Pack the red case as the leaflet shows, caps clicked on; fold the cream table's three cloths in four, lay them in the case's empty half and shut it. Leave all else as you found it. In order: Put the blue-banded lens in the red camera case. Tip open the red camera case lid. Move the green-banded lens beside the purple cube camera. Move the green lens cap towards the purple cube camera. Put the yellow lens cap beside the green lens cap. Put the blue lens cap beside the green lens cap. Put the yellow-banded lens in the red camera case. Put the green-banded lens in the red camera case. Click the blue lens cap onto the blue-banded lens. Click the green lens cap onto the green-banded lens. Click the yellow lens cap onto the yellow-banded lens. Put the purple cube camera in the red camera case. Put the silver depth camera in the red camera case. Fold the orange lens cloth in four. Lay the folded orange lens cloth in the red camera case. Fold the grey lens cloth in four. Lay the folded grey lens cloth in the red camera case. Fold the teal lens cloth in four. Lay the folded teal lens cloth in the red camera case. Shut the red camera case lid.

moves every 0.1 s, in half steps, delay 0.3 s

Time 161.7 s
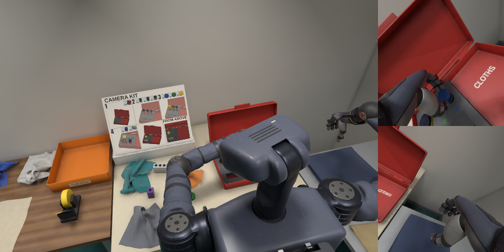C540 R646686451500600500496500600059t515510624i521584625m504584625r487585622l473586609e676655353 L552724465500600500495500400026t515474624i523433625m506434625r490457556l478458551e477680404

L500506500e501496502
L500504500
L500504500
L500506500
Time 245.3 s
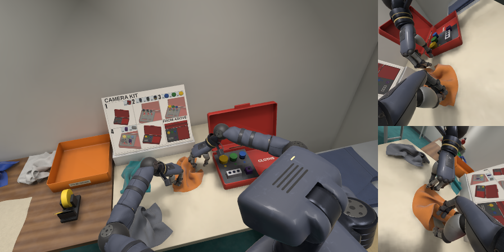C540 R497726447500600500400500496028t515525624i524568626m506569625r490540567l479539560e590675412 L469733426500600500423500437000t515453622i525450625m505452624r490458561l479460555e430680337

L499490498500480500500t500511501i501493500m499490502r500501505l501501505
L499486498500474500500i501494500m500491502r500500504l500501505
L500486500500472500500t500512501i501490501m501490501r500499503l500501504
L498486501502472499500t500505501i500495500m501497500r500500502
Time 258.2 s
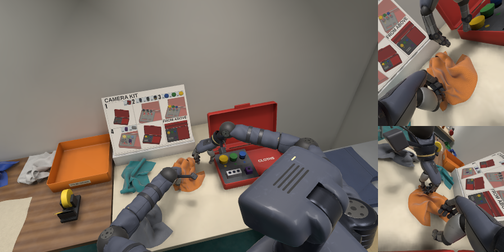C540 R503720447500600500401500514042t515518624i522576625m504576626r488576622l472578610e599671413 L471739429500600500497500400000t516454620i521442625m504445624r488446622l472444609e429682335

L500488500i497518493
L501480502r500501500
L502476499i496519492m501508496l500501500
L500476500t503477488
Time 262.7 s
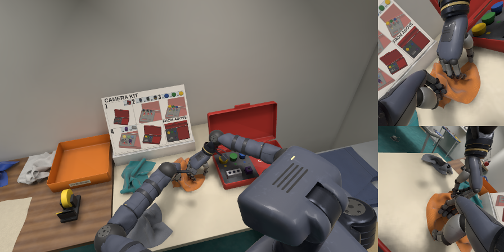C540 R496737438500600500409499458041t515518624i521575625m504575626r488575622l472577610e582682409 L470732429500600500497500400000t512450620i523446625m503442626r488450622l473448609e428679335

hold
Rm500500499
R500500500
R500504500
R500506500
R500508500
R500508500m500500501
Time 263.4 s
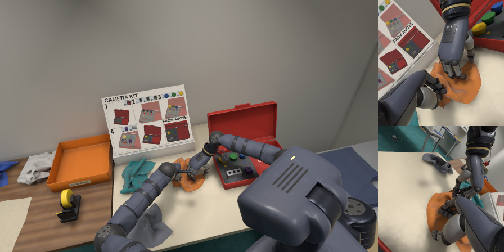C540 R496738438500600500409500458041t515518624i521575625m504575625r488575622l472577610e582682409 L470732429500600500497500400000t511450620i523446625m503442626r488450622l473448609e428679335

R500508500
R500510500t500501500
Ri501500500
Rt500502500r500496500l500496500
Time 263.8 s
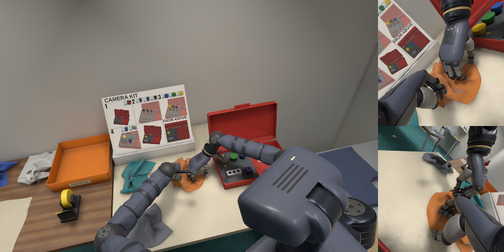C540 R496738438499600500409499458041t515518624i521574625m504574625r488575622l472577610e582683409 L470731429500600500497500400000t512450620i523446625m503442626r488450622l473448609e428679335

R503508501t501510498i500495499m500499500r500494500l500494500
Rt501518496i499491498m500496499
Rt501519496i499490499r500496500l500496500
R503508501t501516496i500491499m500495500r500497500
R502508499t501507498m500496500r500496500l500496500 L500500500
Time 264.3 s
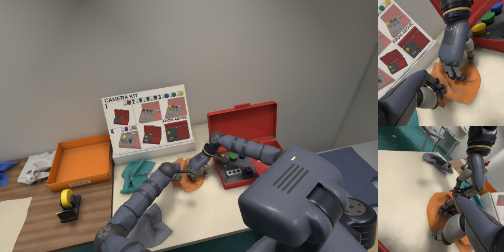C540 R496738438499600500409499458033t515524624i521572625m504573624r488571622l472573610e582683409 L470731429500600500497500400000t512450620i523446625m503442626r488450622l473448609e428679335

Rt500499501i500497500m500497501r500495500l500495500
R502508499t499494503i500500501r500495500l500495500
R503508501t499494503i500501501m500500502r500497500
Rt499493502i500503501m500502502r500501500l500501500
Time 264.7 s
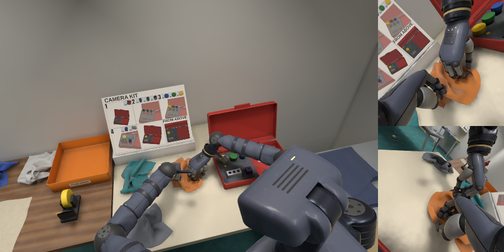C540 R496739438499600500409499458008t516541620i521563624m504567623r488567622l472570610e582683409 L470731429500600500497500400000t511450620i523446625m503442626r488450622l473448609e428679335

Rt500491502i500506501m500504502r500505500l500505500
Rt500490502i500507501r500507500l500507500
Rt500491502i500507501m500505502r500505500
Rt500492501i500506501m500505502
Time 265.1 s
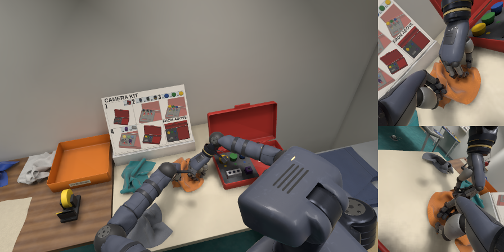C540 R496739438499600500409499458015t515534623i521563624m504565624r488564622l472566610e582683409 L470731429500600500497500400000t512450620i523446625m503442626r488450622l473448609e428679335

Rt500492501m500505502
R502508499t500493501m500505502
Rt500501500i501500500m500503501r500495500l501495500
Rt500509498i500496499m500500501r500494500l501494500
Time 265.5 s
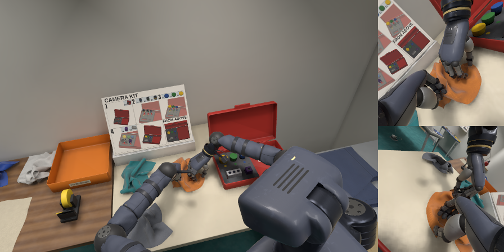C540 R496738438499600500409499458027t515526624i521569625m504567624r488570622l472572610e582683409 L470731429500600500497500400000t512450620i523446625m503442626r488450622l473448609e428679335

Rt501516497i500492498m500498500
R500508500t502519495i499490498m500496499
Rt502519494i500490497m500495499
Rt501514495i500492498m500495500r500498500l500498500
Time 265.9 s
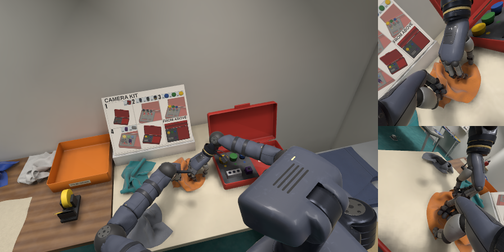C540 R496738438499600500409499458024t515528624i521568625m504568624r488565622l473567610e582683409 L470731429500600500497500400000t511450620i523446625m503442626r488450622l473448609e428679335

Rt500505498i500496499r500497500l500497500
R502508499t499497502i500499501m500499501l500497500
Rt499492503i500502501r500497500l500497500
Rt499491504l500497500
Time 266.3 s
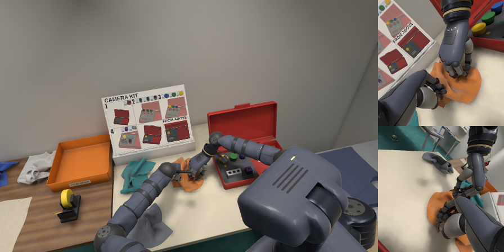C540 R496739438499600500409499458000t517547619i521559623m504562623r488563622l473565610e582683409 L470731429500600500497500400000t511450620i523446625m503442626r488450622l473448609e428679335

Ri500502501
Rt500494502i500503501m500502502r500501500l500501500
Rt500492502i500503501r500504500l500504500
R503510501t499491503i500504502m500502503
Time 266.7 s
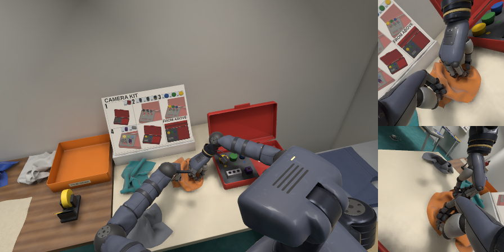C540 R496739438499600500409499458004t516541621i521559624m504561623r488560622l473562610e582683409 L470731429500600500497500400000t511450620i523446625m503442626r488450622l473448609e428679335

R503510501t499495501m500502502r499500500l500500499
R503510501t500508498i500497499m500501501r500496500l500496499
R503510501t502519493i500490496m500497499r500495500l500495500
Rt502520493
